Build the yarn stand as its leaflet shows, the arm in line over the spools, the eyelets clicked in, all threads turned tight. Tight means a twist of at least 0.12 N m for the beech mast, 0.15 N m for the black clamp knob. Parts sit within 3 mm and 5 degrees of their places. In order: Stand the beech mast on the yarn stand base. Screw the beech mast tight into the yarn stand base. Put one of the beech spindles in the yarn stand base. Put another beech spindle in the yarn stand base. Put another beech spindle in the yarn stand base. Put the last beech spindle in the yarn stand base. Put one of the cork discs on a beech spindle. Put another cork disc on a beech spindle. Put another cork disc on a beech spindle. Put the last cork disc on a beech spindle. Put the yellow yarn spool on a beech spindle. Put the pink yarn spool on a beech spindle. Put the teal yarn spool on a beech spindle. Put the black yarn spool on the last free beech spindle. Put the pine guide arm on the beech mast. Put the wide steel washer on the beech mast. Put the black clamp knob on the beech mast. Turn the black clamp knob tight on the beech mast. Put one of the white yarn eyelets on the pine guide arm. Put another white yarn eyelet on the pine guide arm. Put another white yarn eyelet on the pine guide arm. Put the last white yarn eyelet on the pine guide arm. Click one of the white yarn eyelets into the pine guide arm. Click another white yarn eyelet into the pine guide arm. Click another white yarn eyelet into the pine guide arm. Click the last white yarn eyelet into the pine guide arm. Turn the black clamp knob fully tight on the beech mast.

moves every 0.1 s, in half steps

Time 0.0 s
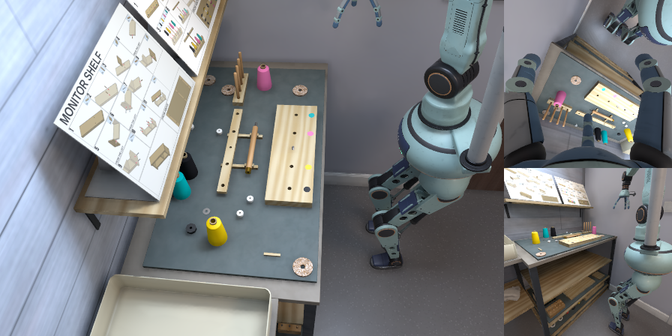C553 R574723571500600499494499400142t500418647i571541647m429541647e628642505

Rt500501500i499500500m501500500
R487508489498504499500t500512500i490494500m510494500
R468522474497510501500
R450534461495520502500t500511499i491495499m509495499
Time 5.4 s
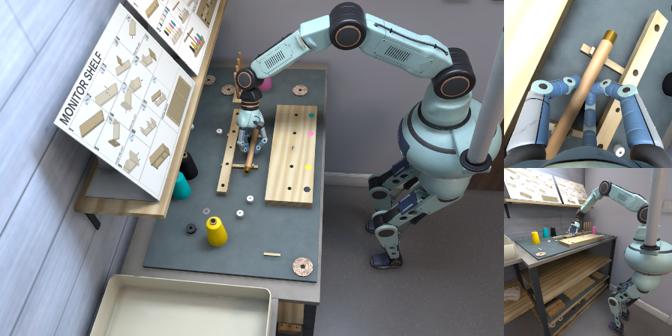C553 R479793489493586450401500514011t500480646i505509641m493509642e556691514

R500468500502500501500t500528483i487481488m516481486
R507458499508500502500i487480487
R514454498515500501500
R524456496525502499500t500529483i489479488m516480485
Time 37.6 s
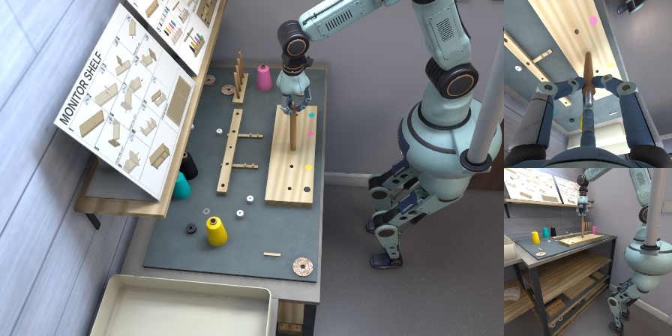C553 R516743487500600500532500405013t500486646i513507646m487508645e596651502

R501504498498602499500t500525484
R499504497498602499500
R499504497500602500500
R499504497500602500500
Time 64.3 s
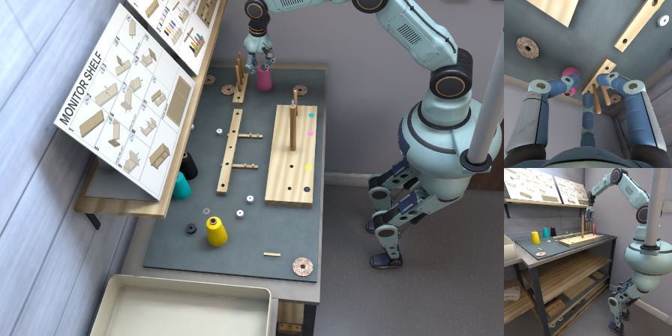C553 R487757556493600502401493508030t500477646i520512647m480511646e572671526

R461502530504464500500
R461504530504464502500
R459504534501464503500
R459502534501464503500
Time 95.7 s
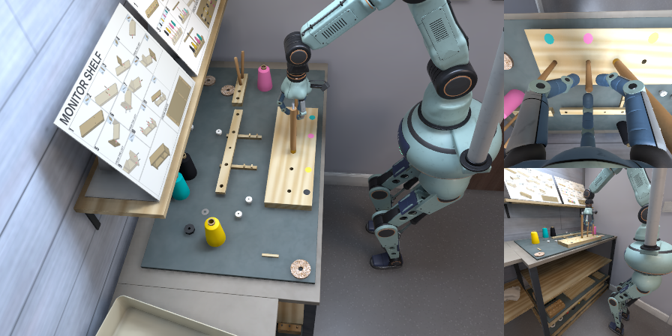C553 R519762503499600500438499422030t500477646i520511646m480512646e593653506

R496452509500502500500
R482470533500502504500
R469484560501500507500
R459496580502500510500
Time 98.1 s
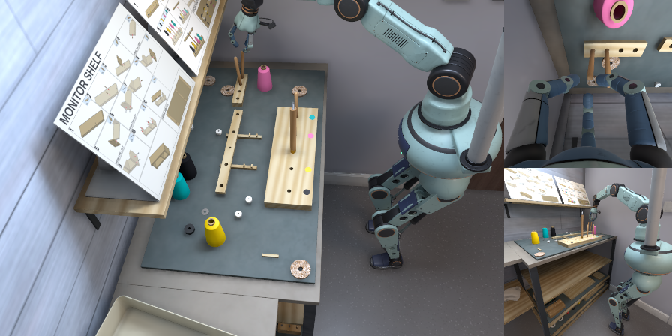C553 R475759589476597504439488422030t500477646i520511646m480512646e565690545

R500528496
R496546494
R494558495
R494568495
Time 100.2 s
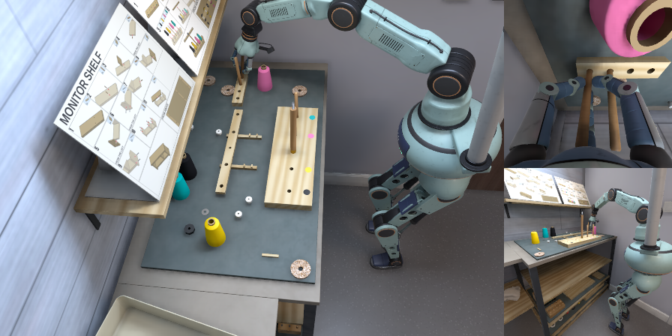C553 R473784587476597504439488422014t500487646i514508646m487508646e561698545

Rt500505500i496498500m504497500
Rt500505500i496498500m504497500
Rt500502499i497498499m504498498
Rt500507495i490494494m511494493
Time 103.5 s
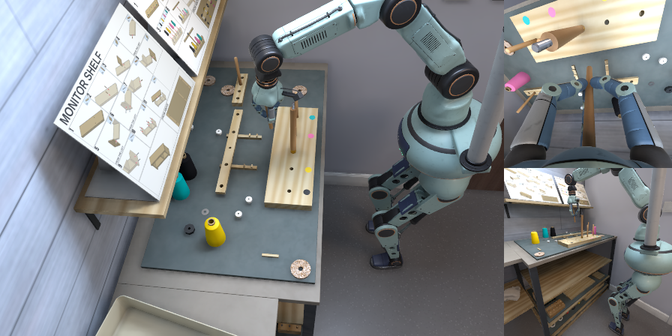C553 R499743478500599512423508437006t500491646i511506646m490506646e580662494

R549566444489506504500
R545580462491504505500
R536590475492504503500
R526594488495504502500
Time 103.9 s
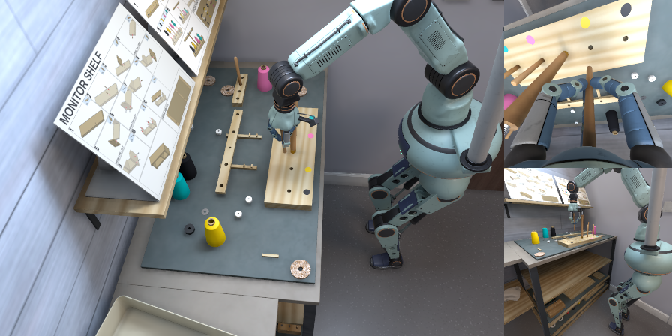C553 R508760468498600506420502439006t500491646i511506646m490506646e584660492

R516582494
R508560497497500501500
R503530499
Rt500508496i487494493m512494493
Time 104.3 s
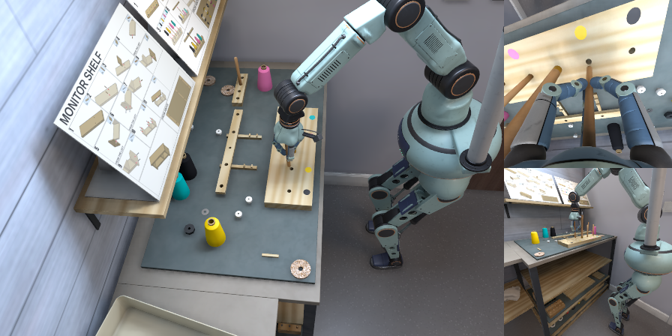C553 R511774467497600504420500440006t500491646i511506646m490506646e581663491

hold
hold
R511504496502500505500
R520508494504500511500
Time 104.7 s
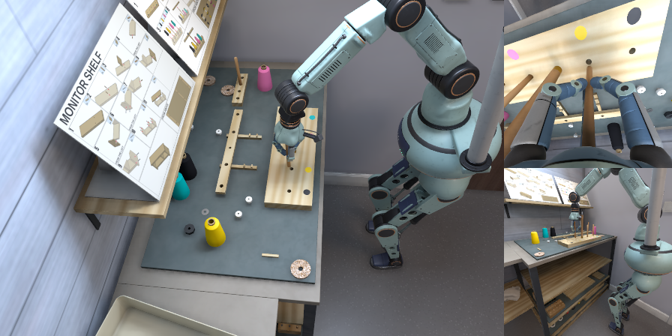C553 R512774467495600504420499440006t500491646i511506646m490506646e582662491

R518510495
R507510499500500504500
R499510502
R499510502
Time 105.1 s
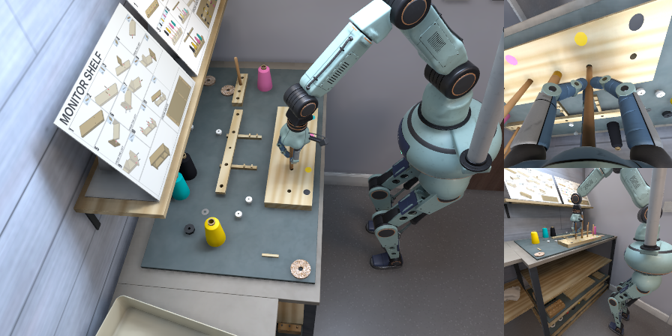C553 R514776466491599505420496440006t500491646i511506646m490506646e583661490

R500510500
R500508500
R500504500
Rt500510495i485492491m514493492
Rt500511494i484491489m516492490
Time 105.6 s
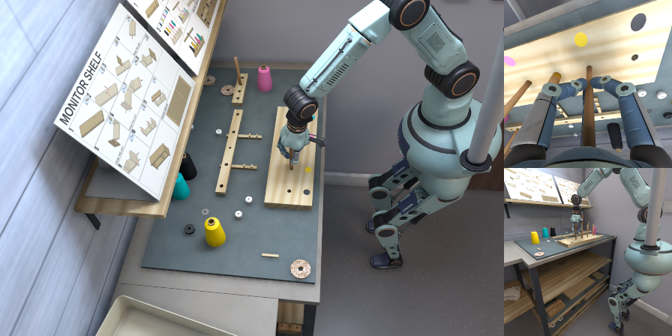C553 R514777466491599505420496440006t500491646i511506646m490506646e583661490

Rt500513493i482490488m518491489
R500504500499500497500t500511494i484491490m516492490
R499512502496500494500t500509495i487493492m513494492
R497520501494500488500t500507497i489494494m511495494
R497522501493500488500t500506497i490495494m510496495
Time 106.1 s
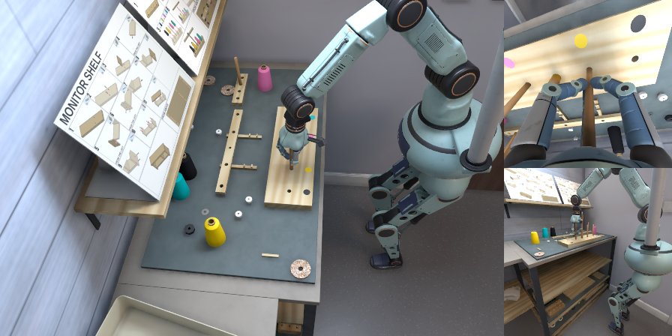C553 R514779466495600503420498440006t500491645i511506645m490506645e581663490

R497526501494500490500t500505498i491495495m509496496
R500530500t500504498i492496496m508497497
R500534500m507498497
R500532500i492497497
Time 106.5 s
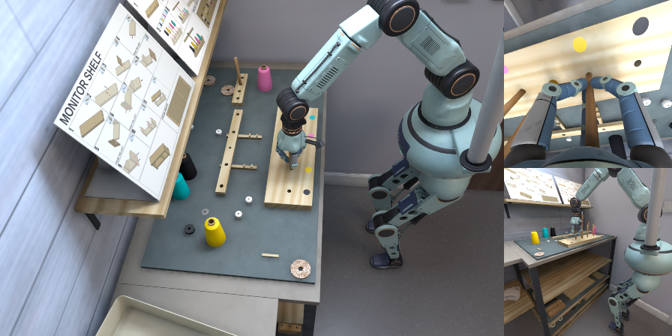C553 R514783466499600500420500440006t500491646i511506645m489505646e577666490

R500532500t500503499i493497497
R500534500m508500497
R500532500
R500526500t500504498i494497498m507498497
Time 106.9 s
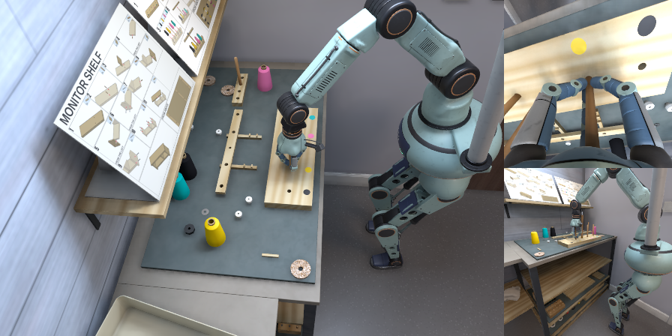C553 R513786466499600500420499440007t500490646i512506645m490504646e576667490

R500526500
Rm506498497
hold
Rt500503499i495498498m505499498
Rt500501499i498499499m502500499
R500524500t500499500i501501500m499501500
R500522500t500497500i503502500m497502500
R500518500t500495500i504503500m496503500
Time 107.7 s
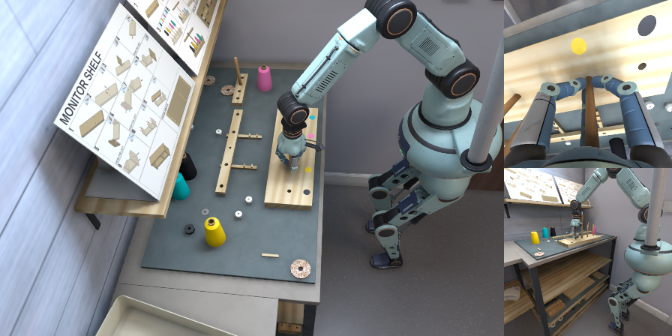C553 R513786466499600500420499440011t500488646i514507646m488505645e576667490

R500502500t500487500i509506500m491507500
R500480500t500490501i506504501m493505501
R500444500i503502501m495504501
R502412501
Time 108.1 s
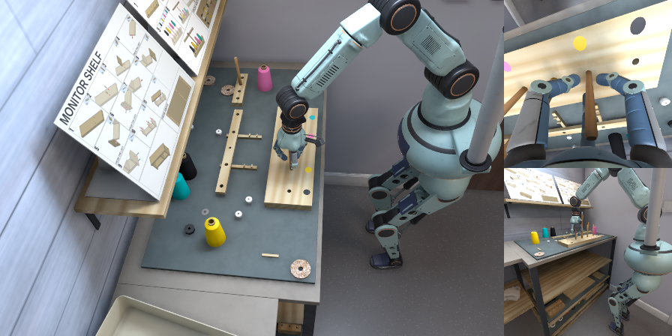C553 R513778466499600500420499440029t500477647i520511647m481511646e579665491

R502396501
R502394501
R501394503i500501500
R500394509503502499500
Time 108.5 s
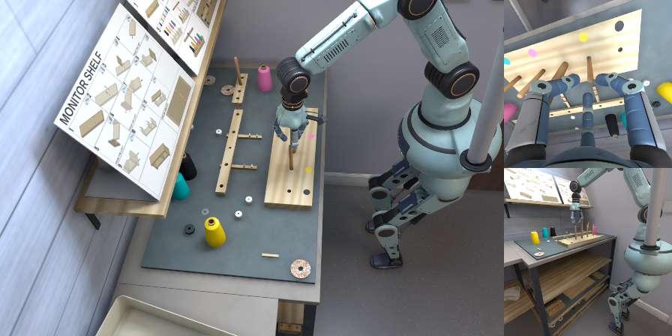C553 R514754467499600500420499440029t500477647i520511647m481511646e588657494

R501400521504508500500
R501402534507510499500
R504410551509512500500
R505422564510512503500
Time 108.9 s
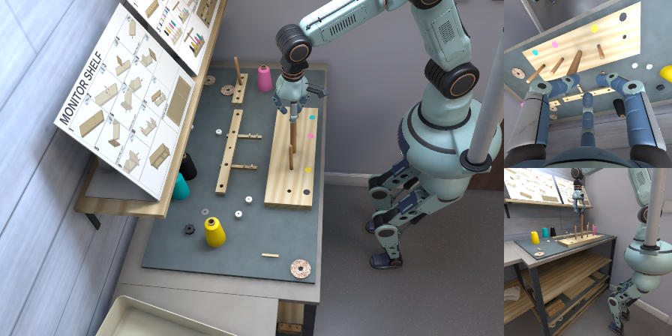C553 R514733476499600505415502447029t500477647i520512647m481511646e595652497

R506436580511508505500
R505452591511506505500
R502472598509502504500
R494488604507500503500
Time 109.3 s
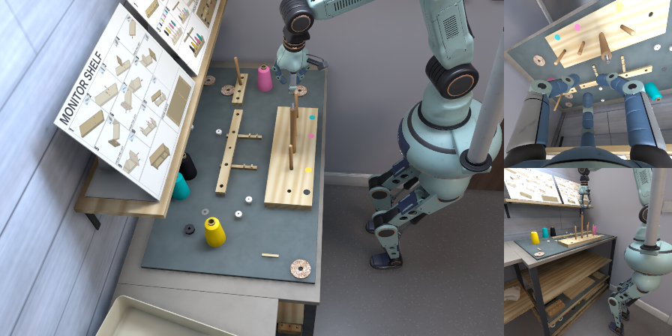C553 R514724497495599512414502450029t500477647i520512647m481511646e602649503

R488506603506496505500
R483518600504494506500
R478524601502494505500
R470530599502492505500
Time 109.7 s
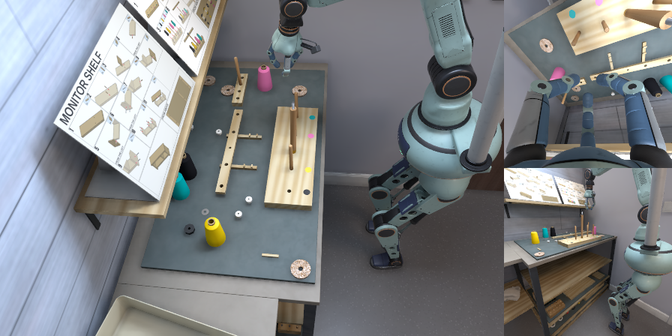C553 R510728519491599513416499446029t500477647i520512647m481511646e602649508

R465534596502492505500
R461536590502494505500
R458536588502494505500
R453538588500494504500
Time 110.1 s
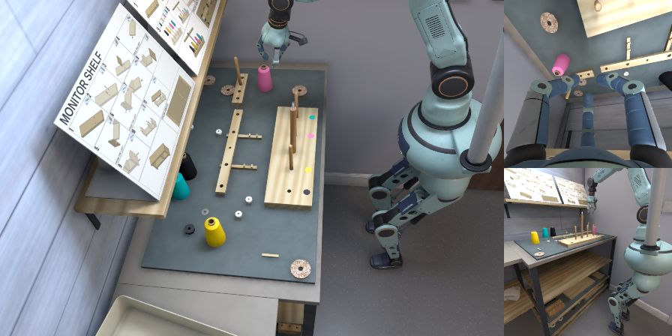C553 R501736540487598512419496442029t500477647i520512647m481511646e594653514

R448538586499494506500
R446540585499496506500
R443538581499496506500
R441538581
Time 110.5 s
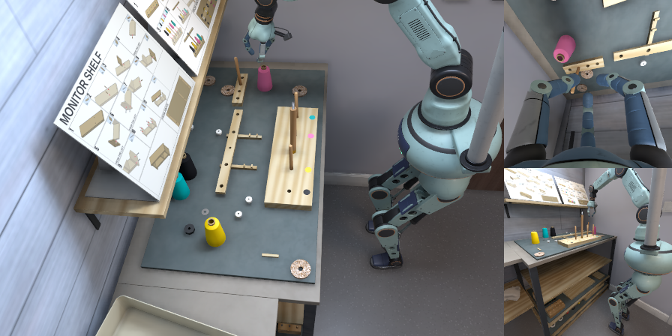C553 R488744558483598510421493439029t500477647i520512647m480511646e581662523

R438538579500498504500
R434540577499500506500
R434538573499500506500
R437538567499502506500
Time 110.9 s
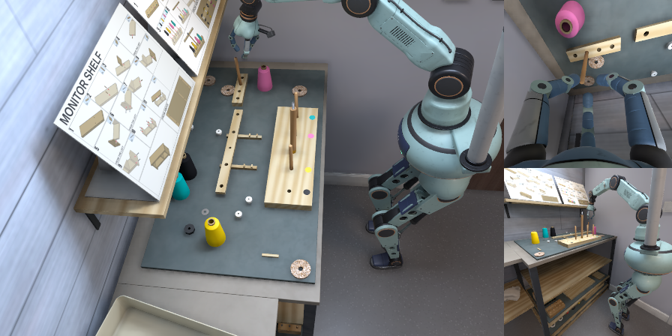C553 R474753574480598509422490439029t500477647i520512647m480511646e568679533

R449538551
R464532534500502504500
R481518515
hold
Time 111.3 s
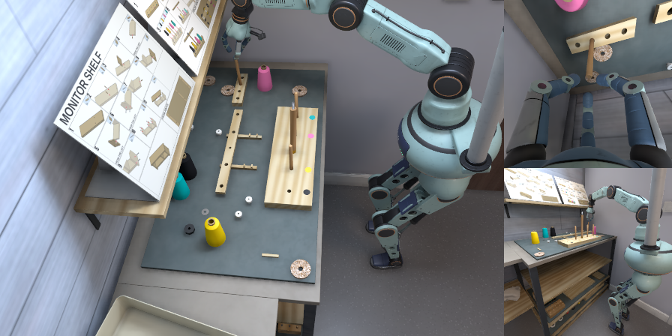C553 R468758581478597509421488440029t500477647i520512647m480511646e561694539

hold
hold
hold
hold
R497498501
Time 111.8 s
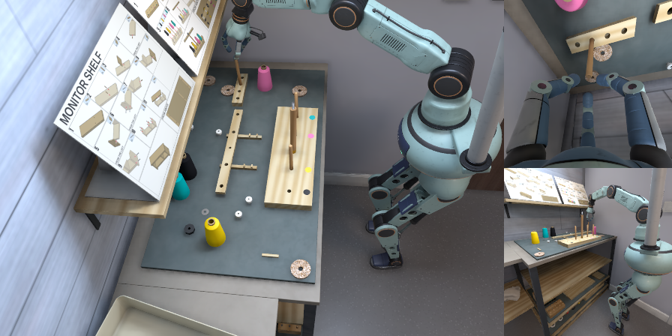C553 R468758581478597509421487440029t500477647i520512647m480511646e561693539

hold
hold
hold
R504518497
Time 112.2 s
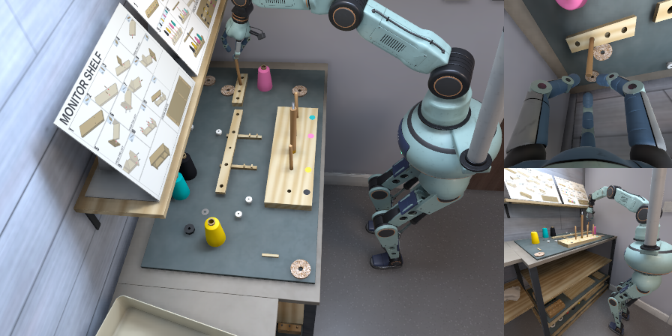C553 R467758581478597509421487440029t500477647i520512647m480511646e561694539

R504536495
R505550494
R503562493
R503566493
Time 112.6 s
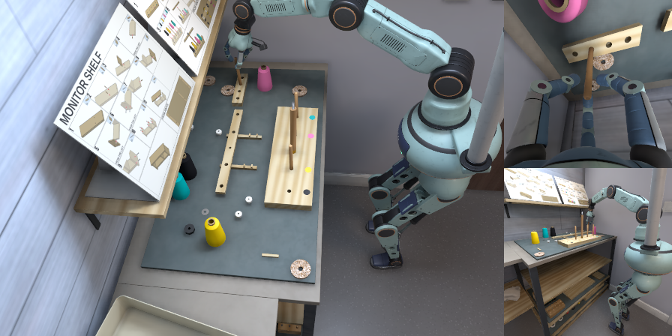C553 R468771579478597509421488440029t500477647i520512647m480511646e561693539

R503566493
R503556493
R503546493
R502532496
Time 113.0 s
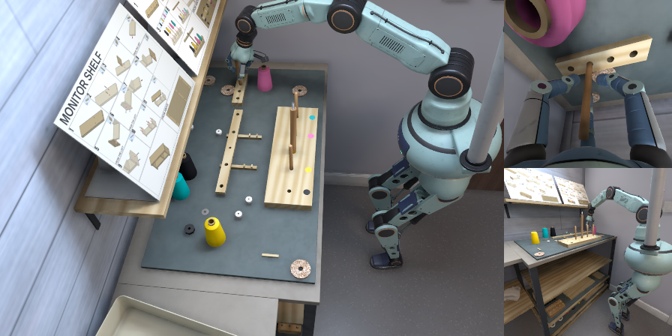C553 R469782578478597509421488440029t500477647i520512647m480511646e559695539

R501520498
R501508498
hold
R500500500
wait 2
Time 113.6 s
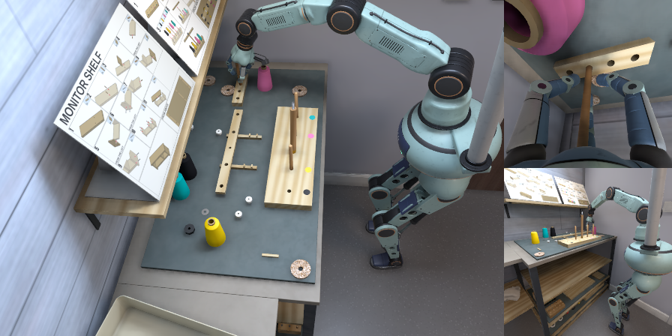C553 R469784578478597509421487440029t500477647i520512647m480511646e559696539

hold
R502500501
hold
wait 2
Rt500506500i495497500m504498501
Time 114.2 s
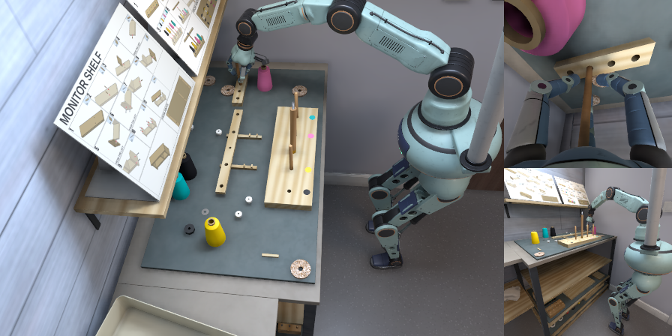C553 R469784578478597509421487440029t500477647i520512647m480511646e559696539

hold
Rt500506500m504498500
Rt500506500i495497500m506497500
Rt500506500i495497500m505497500
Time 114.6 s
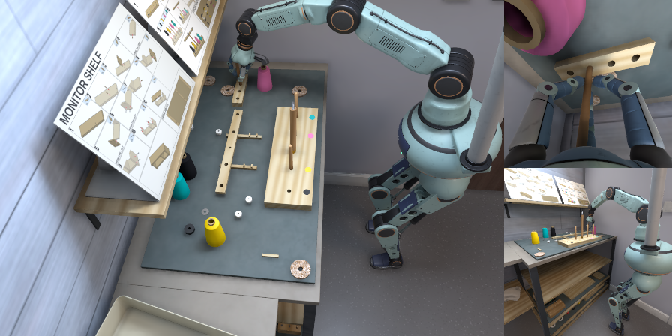C553 R469784578478597509421487440018t500484647i515509647m485509647e559696539

Rt500506500i495497500m505497500
Rt500506499i495497499m506497499
Rt500501499i495497499m502499499
Rt500506497i493495496m508495496
Rt500512494i486491491m514491491
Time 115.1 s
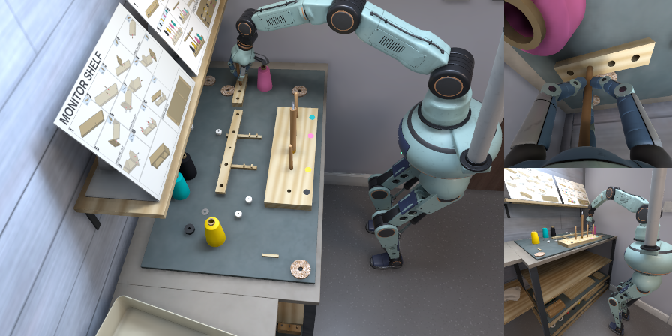C553 R469784578478597509421488440009t500488647i511506647m488507647e559696539

Rt500517491i481489487m520488487
hold
R500492500m519489487
R499478502
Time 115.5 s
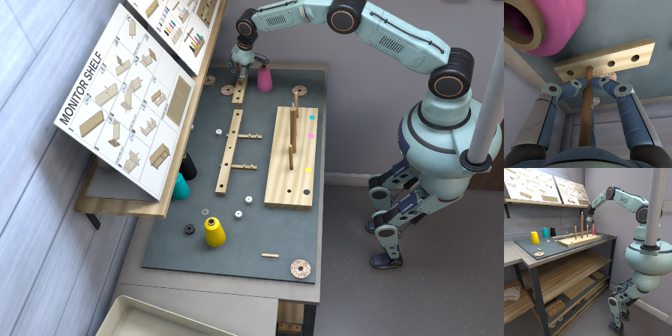C553 R470783578478597509421488440006t500490647i510506646m490506647e559696539

R498468504
R497466501
R498466486502500501500
R498464459504500500500
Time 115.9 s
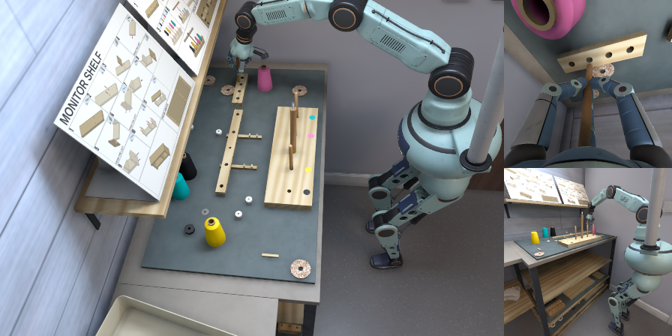C553 R469777578478597509421487440006t500490647i510506647m490506646e560693538

R500460431
R503460410504502497500
R507462401504504497500
R512466397504504497500
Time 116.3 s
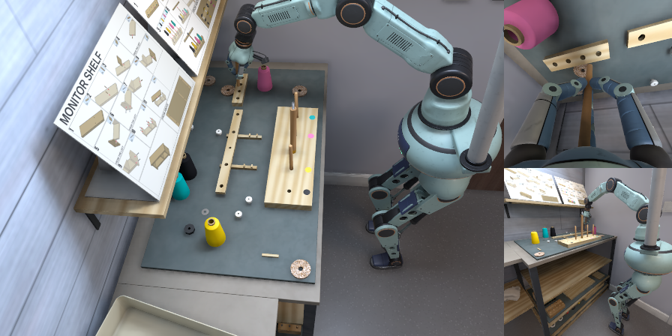C553 R470769562478597513420490440006t500490647i510506647m490506646e564682527

R516470397503504495500
R517472395501504494500
R521476397500504496500
R523480398500504496500
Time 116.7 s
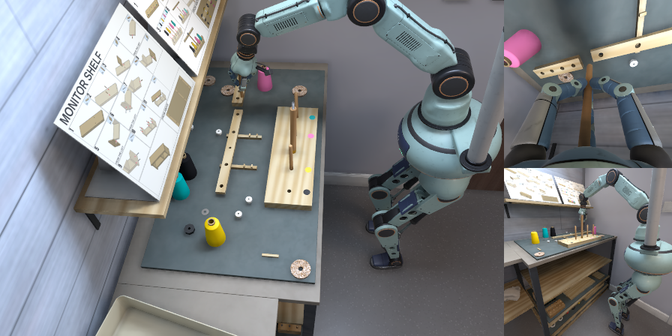C553 R474761536482597515418494443006t500490647i510506647m490506646e568674515

R525484397500504496500
R525488397500504496500i482489487m517489488
R528490396500504496500
R529494398498504495500
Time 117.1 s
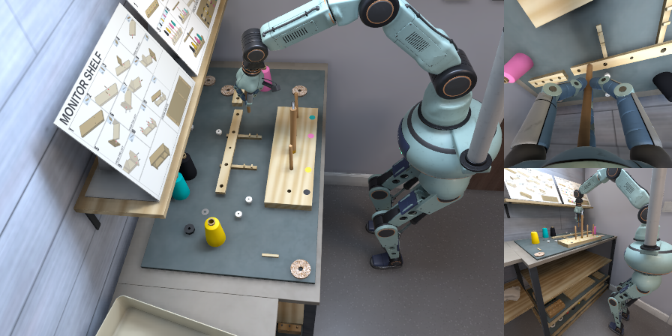C553 R480758513485597517416497446006t500490647i509506646m490506646e572669505

R531498398
R534500397499502497500
R535504399499502497500
R535508399497500496500
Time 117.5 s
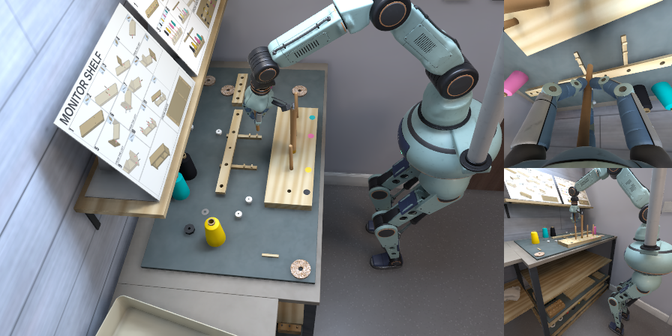C553 R488758491488598517415498447006t500490647i509506646m490506646e576666497

R538512398
R539516401
R541522402496498500500
R541526402495496502500
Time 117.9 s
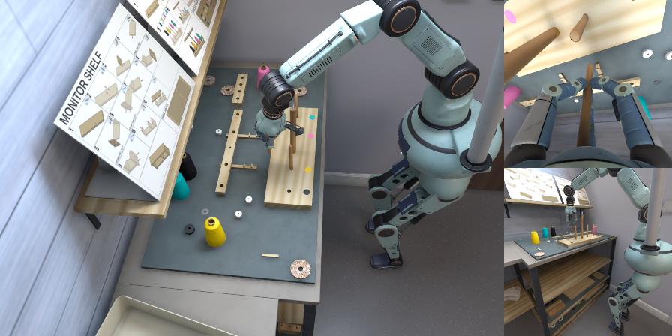C553 R497762468488598515415498447006t500490647i509506646m490506646e579665488

R541530406496494503500
R542538409498492504500
R535540423498490504500
R527540444497490505500
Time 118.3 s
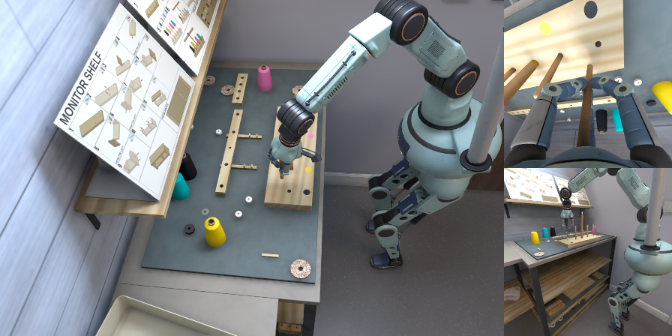C553 R505769451485598514418495443006t500490647i509506646m490506646e581666480

R515528469
R505512489499498502500
R501502498
hold
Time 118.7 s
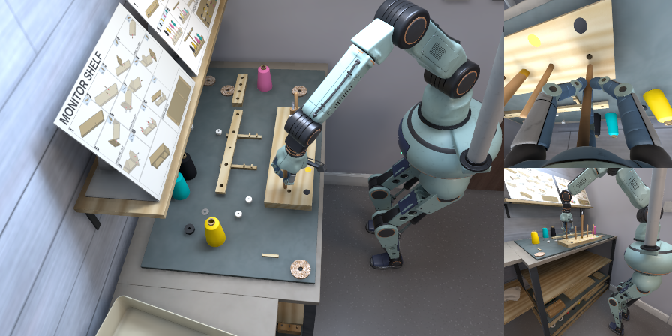C553 R508774445482598512421493440006t500490647i509506646m490506646e581667478

hold
R508506497503500499500
R517510493505500498500i483488488m517490489
R514512494504500497500
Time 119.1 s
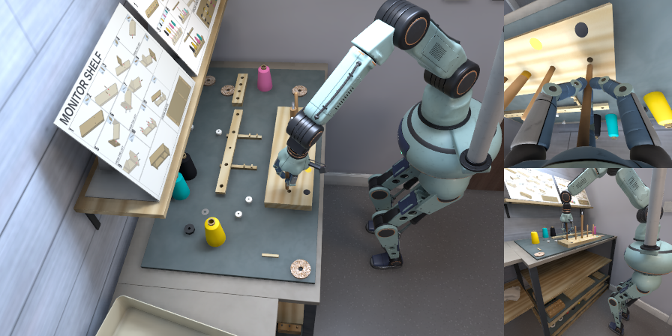C553 R509774444483598514421494440006t500490647i509506646m490506646e581667477

R506514496
R502512501
R500510500
R500508500
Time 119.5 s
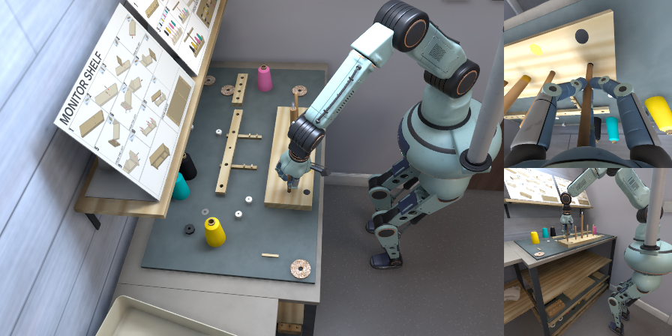C553 R511777444484598515420496440006t500490647i510506646m490506646e580668476

R500508500
hold
R500504500
hold
